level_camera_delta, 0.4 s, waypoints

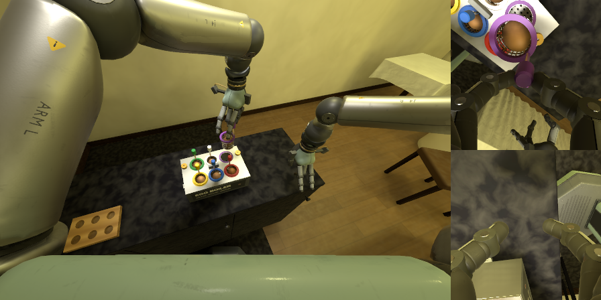R 301 575 349, 1 100 0, 20 0 -98, 34, tips 0 -27 145, 23 101 130, 0 25 147, -23 101 131. L 33 401 456, -1 100 -6, 55 5 83, 11, tips 0 13 143, 23 -77 145, 0 -15 145, -23 -78 145. Base. Head 0 52. Camera 1613, 0 79 62, 100 0 0

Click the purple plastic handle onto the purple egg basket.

R497499501498500499501t500500500i500501500r500502499 L493487490516501452490t500470483i500499500m500546467 B500500499 E500500
